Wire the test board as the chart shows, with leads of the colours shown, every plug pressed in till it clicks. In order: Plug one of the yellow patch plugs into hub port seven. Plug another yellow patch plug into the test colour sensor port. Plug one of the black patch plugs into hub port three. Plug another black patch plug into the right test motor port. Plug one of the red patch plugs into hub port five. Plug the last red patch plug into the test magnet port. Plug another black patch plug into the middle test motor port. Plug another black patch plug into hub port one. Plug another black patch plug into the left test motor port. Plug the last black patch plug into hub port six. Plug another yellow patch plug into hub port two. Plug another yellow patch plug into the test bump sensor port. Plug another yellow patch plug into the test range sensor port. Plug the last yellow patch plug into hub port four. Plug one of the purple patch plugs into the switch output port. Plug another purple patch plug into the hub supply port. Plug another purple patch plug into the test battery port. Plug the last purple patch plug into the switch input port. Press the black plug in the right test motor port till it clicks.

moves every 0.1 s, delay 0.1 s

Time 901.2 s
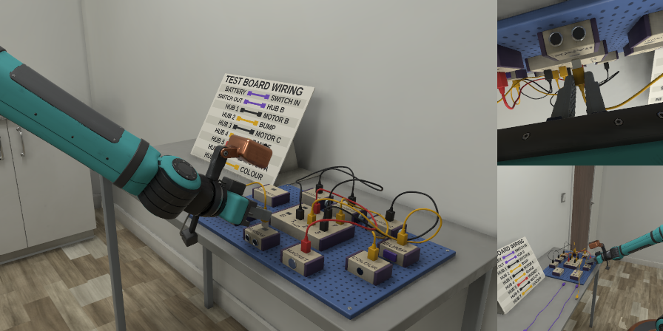C518 R507589453570546555438500578014

R499505500
R499508500
R499510500
R500512500
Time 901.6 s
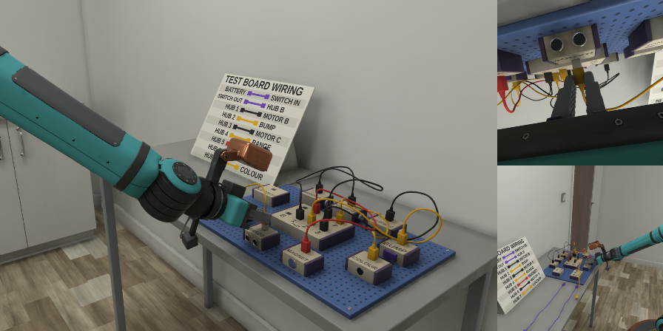C518 R507591453570546555438500578014

R501515501
R501512501
hold
R500502501
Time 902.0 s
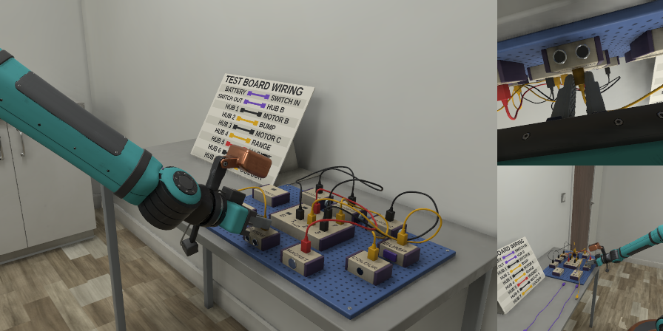C518 R507594453570545555438500578014

R499500501
hold
hold
R499500500
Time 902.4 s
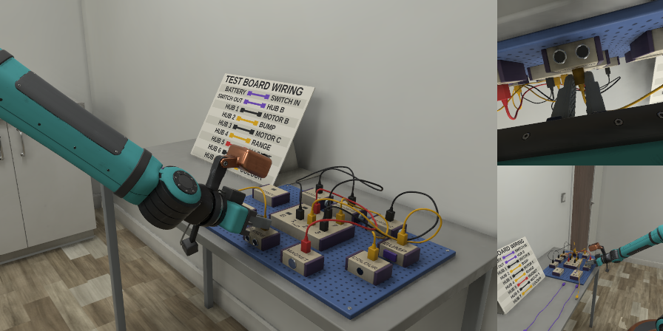C518 R507594453570545555438500579014

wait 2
R499500500500500500510
R499500500500500500508
hold
R499498500
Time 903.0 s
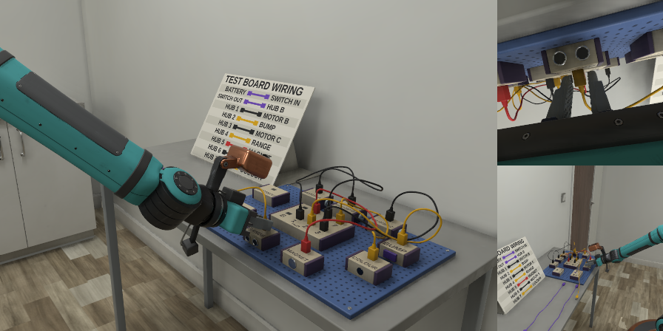C518 R508594453570546555438500578022

R498496499
R493488495
R487477491
R482459491500498503500
R480446496500496506500
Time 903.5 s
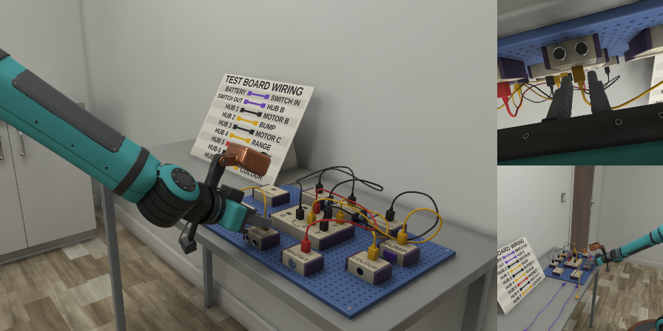C518 R506591452570546555438500578022

R478447505499493511500
R476457514497491516500
R472472522495489520500
R469484527493489522500
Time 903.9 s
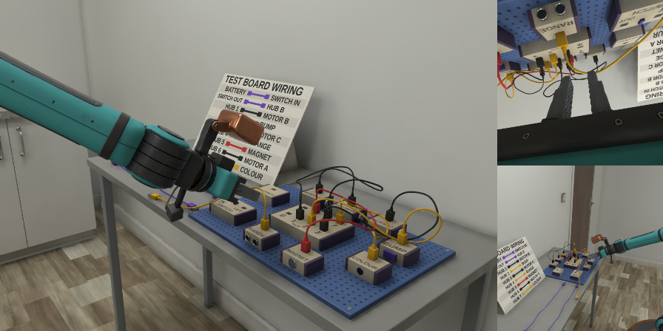C518 R500577453562552559433495574022

R465491531492490523500
R464496534490491523500
R463498536489493524500
R462499537487496523500
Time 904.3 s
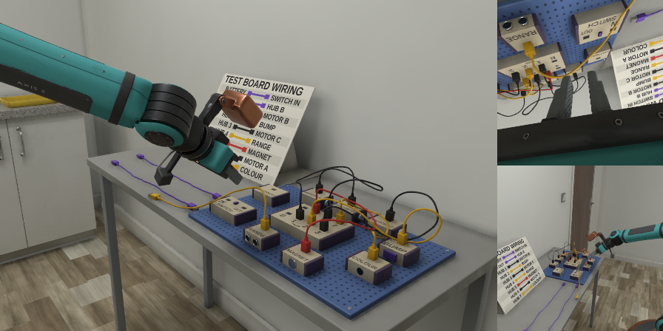C518 R490573462541569560428484568022

R462499537486500523500
R462499537485503522500
R463499536485507521500
R464499536485510520500
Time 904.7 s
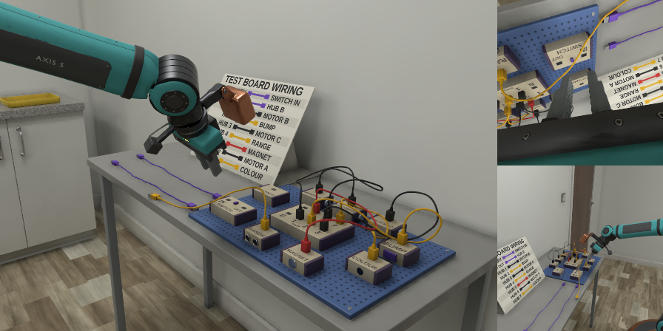C518 R479573474521584549432476569022

R466498534486513518500
R468498532487515517500
R470499529488517517500
R472499528489518516500
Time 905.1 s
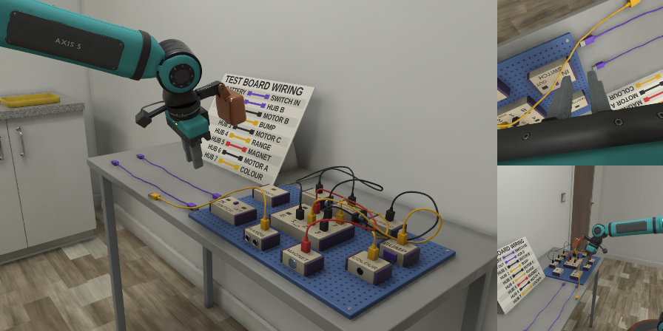C518 R468573485507594534446475581022

R474500526490520515500
R475501525491520514500
R476503523492521514500
R477504522492521514500
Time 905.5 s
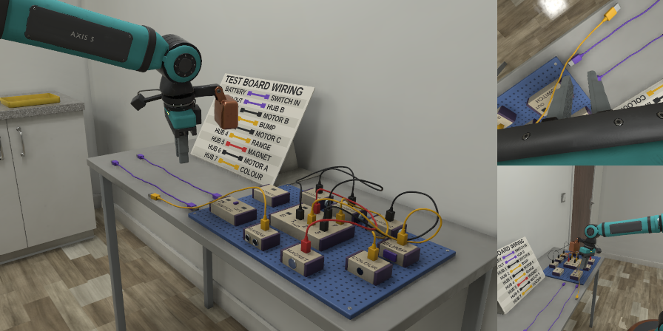C518 R459573495496598521472478593022

R479507521493522514500
R480509520493522514500
R481511518494522513500
R482513517495522513500
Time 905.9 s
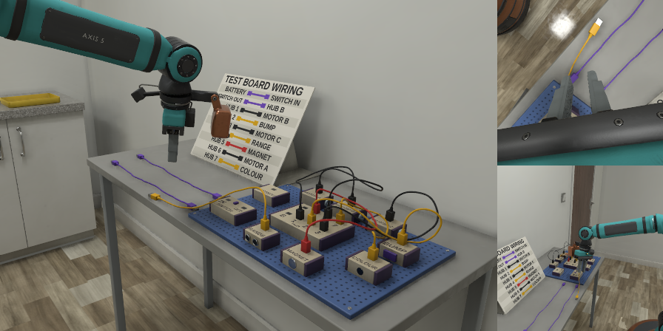C518 R454575501487598516495483598022

R483514516496523513500
R484516515496523513500
R486518513497523513500
R487520512497523513500
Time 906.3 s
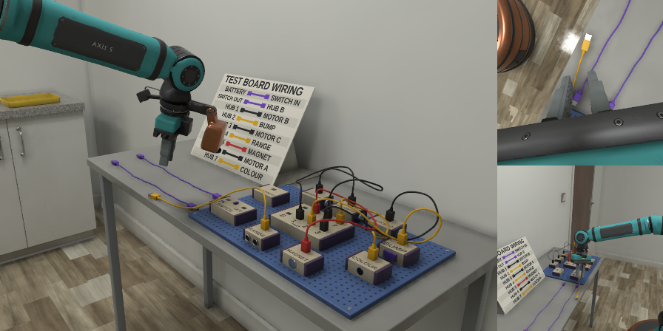C518 R448580506477596516521489597022

R487525512498523513500
R486531513498523513500
R486535513499518510500
R487534511500512506500
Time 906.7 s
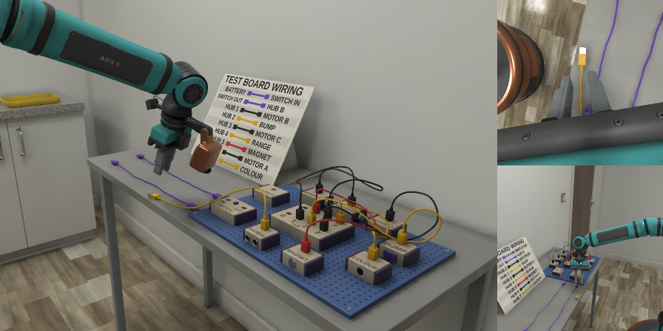C518 R445588510468593520546497589022

R491525507
R494515504500502501500
hold
hold
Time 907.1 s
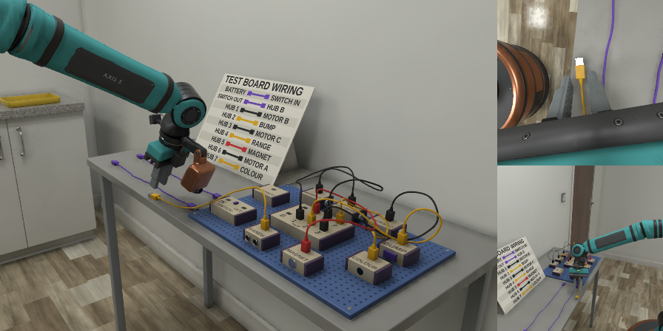C518 R441597513465591523555500584022

hold
hold
R498502500500507500500
R497506500500513500500
R495510500500519500500
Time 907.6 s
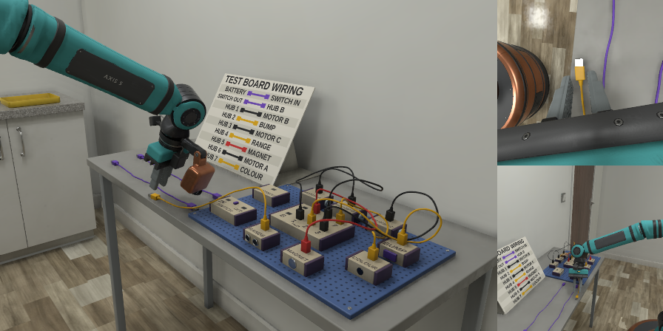C518 R441598514465591523556500583022

R495512500501520500500
R496513501501515500500
R497513500
R499512500
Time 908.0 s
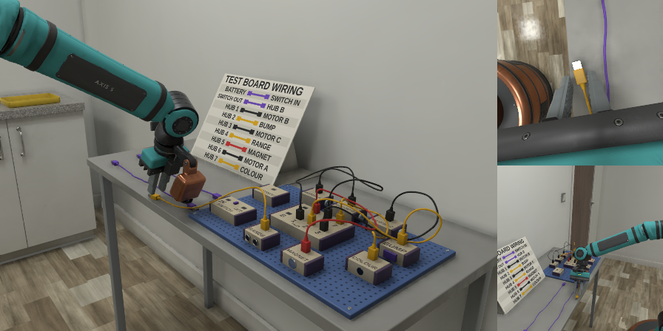C518 R440601514470590530571500570022

R499510499
hold
hold
hold
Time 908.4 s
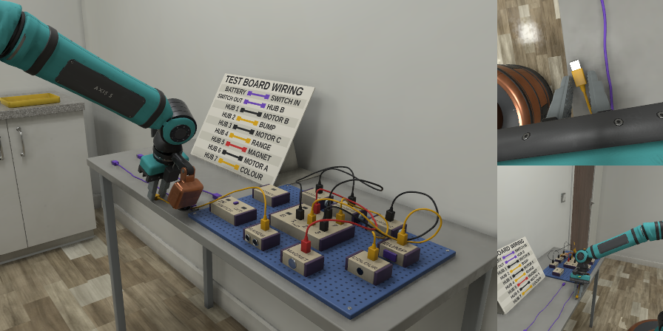C518 R440605514471590531573500569022

R499499500500500499478
hold
hold
hold
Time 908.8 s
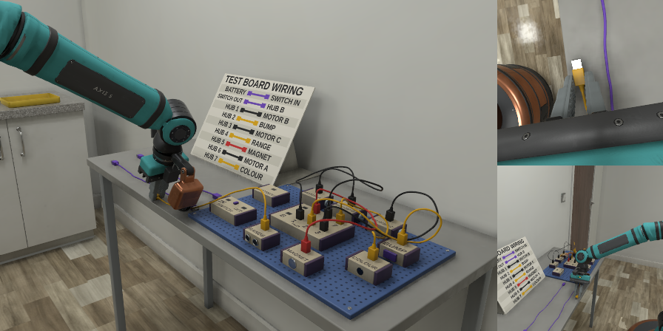C518 R440605514471591531573500569014

R499497500
R500486499
R502473499500499499500
R507458498500493496500
R513450497499487492500
